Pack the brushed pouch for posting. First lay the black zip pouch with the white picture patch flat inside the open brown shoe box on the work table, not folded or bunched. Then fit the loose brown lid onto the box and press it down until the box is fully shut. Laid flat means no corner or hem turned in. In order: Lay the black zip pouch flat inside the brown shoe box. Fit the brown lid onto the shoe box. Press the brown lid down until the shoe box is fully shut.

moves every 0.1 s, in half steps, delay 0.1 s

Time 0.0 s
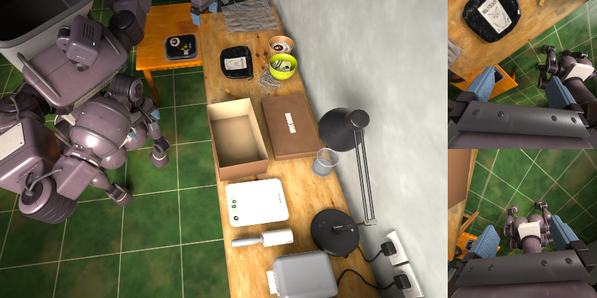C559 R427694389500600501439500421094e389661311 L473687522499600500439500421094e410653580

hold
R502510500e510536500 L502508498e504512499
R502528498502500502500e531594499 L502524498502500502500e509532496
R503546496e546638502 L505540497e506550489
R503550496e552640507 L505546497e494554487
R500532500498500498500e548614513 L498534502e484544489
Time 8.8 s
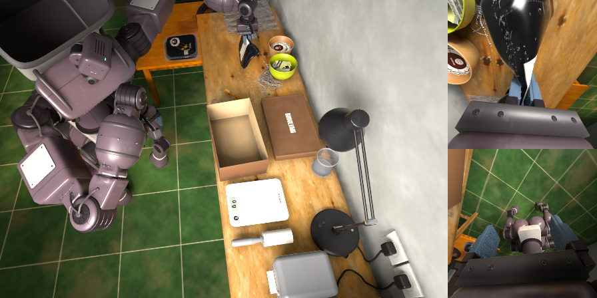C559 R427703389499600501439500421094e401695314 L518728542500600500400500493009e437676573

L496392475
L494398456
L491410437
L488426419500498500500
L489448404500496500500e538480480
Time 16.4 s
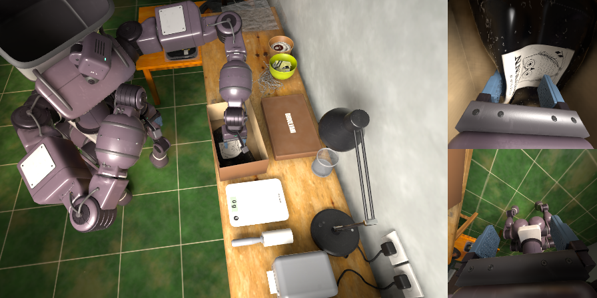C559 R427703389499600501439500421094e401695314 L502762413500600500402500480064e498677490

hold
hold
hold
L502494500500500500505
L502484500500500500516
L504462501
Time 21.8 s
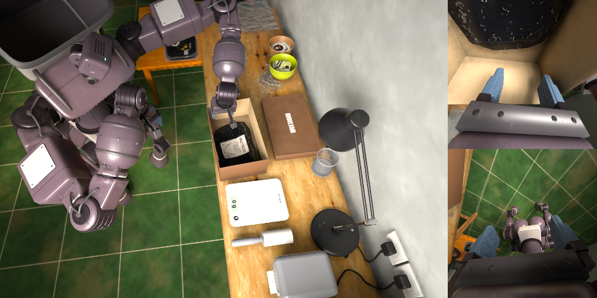C559 R427703389499600501439501421094e401695314 L488745440485596524403490480064e494669510

L484498511500502502500
L477500516
L468500529500502500500
L464500540
L462500550500502500500
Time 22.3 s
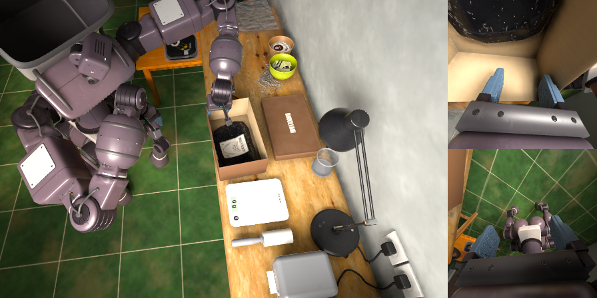C559 R427703389499600501439501421094e401695314 L483744445485596524402490481064e493668514

L462500552
L462500552500504500500
L462500550
L465500548
L467500545502502500500
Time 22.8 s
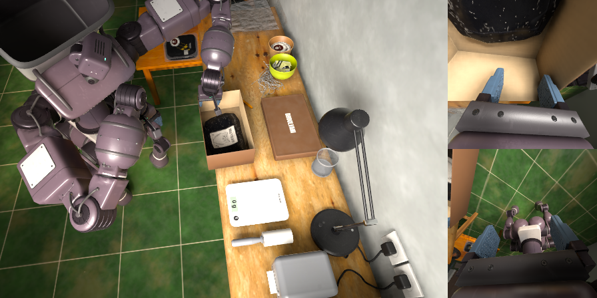C559 R427703389499600501439501421094e401695314 L472744459486596523402490483064e487667528

L473500536
L482500523
hold
hold
hold
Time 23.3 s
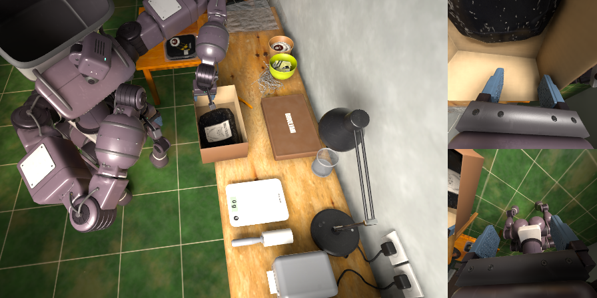C559 R427703389499600501439501421094e401695314 L468744464486596524402490484064e484667533

R513504498501504496497e495486493 L504492499
R531508496501510494490e490470486 L509480496
R558516492502520488500e485450481 L523460488
R579522490505528485487e483440483 L536444480
R594528487506532481500e486440487 L556436473
R602528484508534479491e496468497 L573438468498500500506
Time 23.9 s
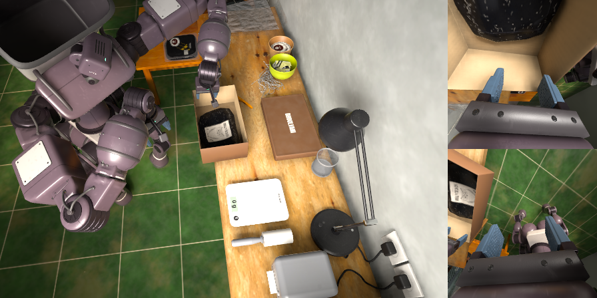C559 R440707387508600502428508431075e399683311 L474735461486596524402490484064e484666533

R607530483508536479500 L590456465494500497500
R607530483506536479492 L600476463491502494511
R604530484506536479500 L606492462487502494500
R604530486506536477492 L608500463487500494515
R604530484506536477500 L608504465487500492500
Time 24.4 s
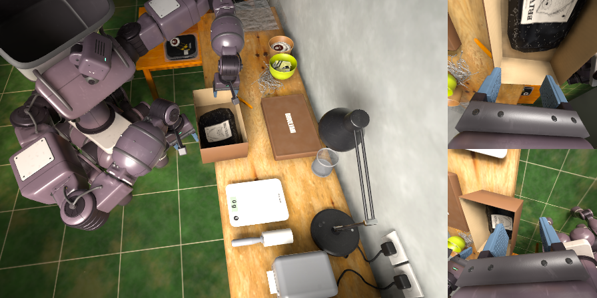C559 R466714383526596502413525457052e403686314 L498728452489598517401491485080e487665527

R604530484506536479491 L606504464489500492505e517506460
R602528484506536479500 L608502465489500492500e520510459
R602530484506536479492 L608504463487500492505
R605530482506534477500 L608506463487500492500
R604530484506534477492 L608508465487500492504
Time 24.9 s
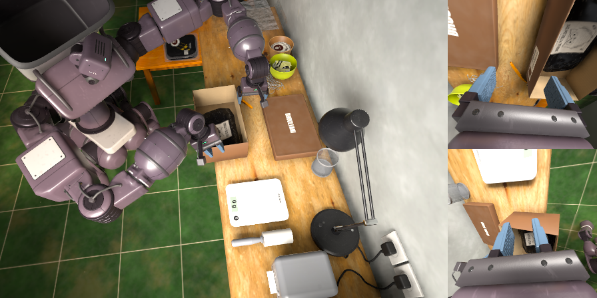C559 R492722379543590496410542486033e410693322 L525728443495600508401496486090e492666516

R601534484506536479500 L607518471489500492500
R594540485506534481500 L606532477489500492500
R586548485505524485500 L598552485
R577552488504512491500 L591568494e518540434
R571556489 L581580500
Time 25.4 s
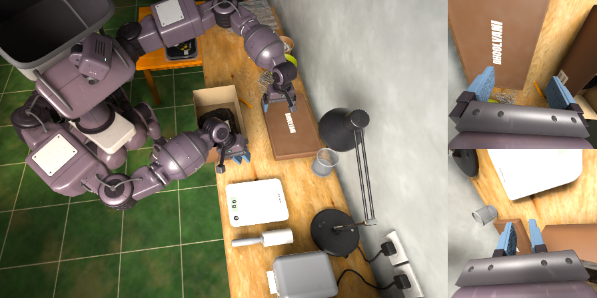C559 R514730375553584487417555510025e417698332 L548734438499600500401499486094e496669503

R565560491 L572586507
R558562492 L548578507
R552560491 L526566505
R540546495 L509546504
R527532499 L502528500
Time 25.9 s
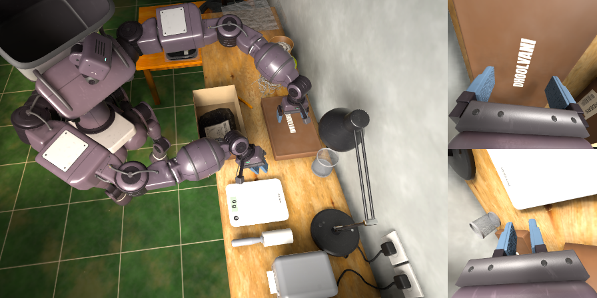C559 R530744372555583487418556511025e423703345 L563752438499600500401499486094e498680490

R512516500 L500512500500500500500
R504506501
R500502500 L500502500
hold
hold
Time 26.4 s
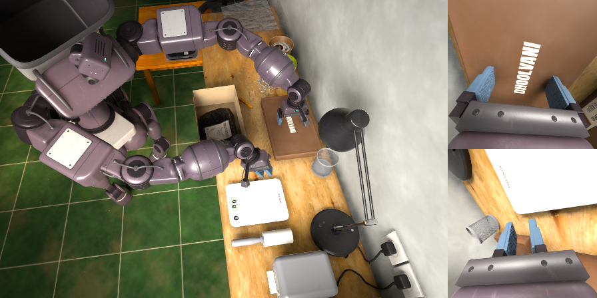C559 R533748372555583487418556511025e425704350 L564756439500600500401500486094e498682488

L500500500
hold
L500504500
L500508500
L500510500
L500506500
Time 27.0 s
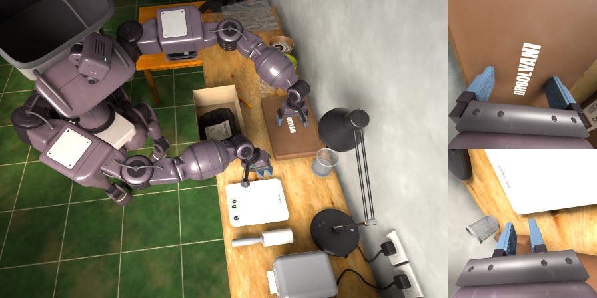C559 R533749372555583487418556511025e425704350 L564757438500600500401500486094e498682488

L500506500
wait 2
L498506500
L494506499500502502500
L487506496500506502500
L476506487500510502500
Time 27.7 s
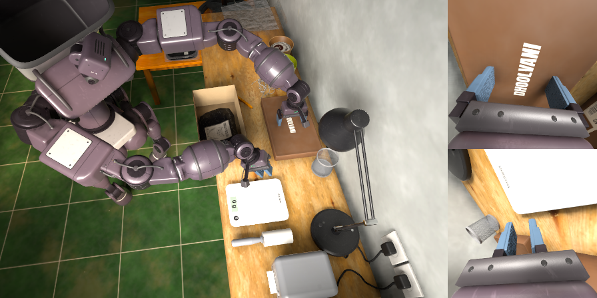C559 R533749372555583487418556511025e425704350 L563757438500600501401500487094e498682488

L469504482498512502500
L466504476498516502500
L466504474500518500500
L467504468500518500500
L472504464500518502500
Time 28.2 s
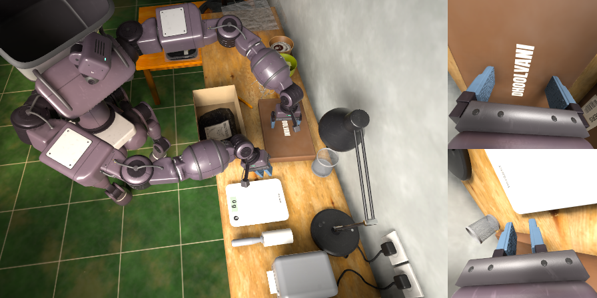C559 R533749372555583487418556511025e425704350 L555757433500600501400500500094e498680490

L475504461498518502500
L479504458498516500500
L483504460500516500500
L489506461500514500500
L494504468500512500500
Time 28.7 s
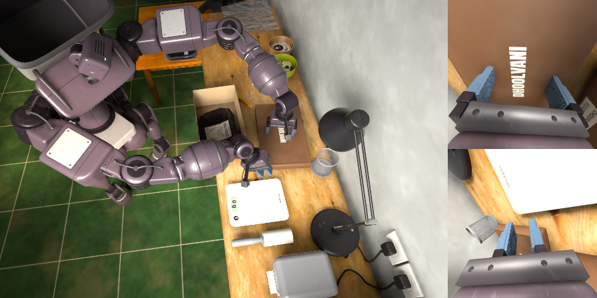C559 R533748372555583487418556511025e425704350 L550757423500600501401500514094e498680485

L496504479
L498506489498504500500
hold
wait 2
L498504500500502500500
L494504499500504500500
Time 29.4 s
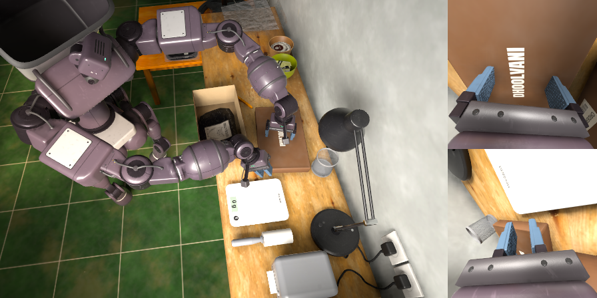C559 R533748372555583487418556511025e425704350 L550757420500600500402500518094e498680483

L487506502500506500500
L477504504498510500500
L470504507498514500500
L468504506500516500500
L473506505500512500500
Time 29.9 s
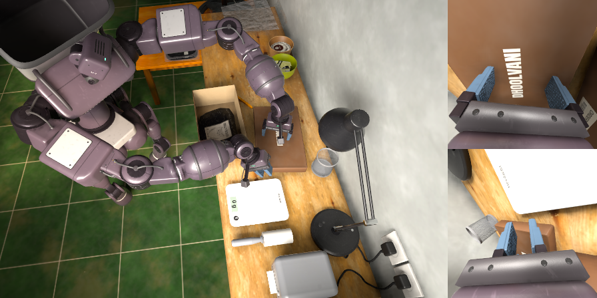C559 R533748372555583487418556511025e425704350 L546757421500600500403500524094e498679486

L481506505500510500500
L489506504
hold
L498506502
hold
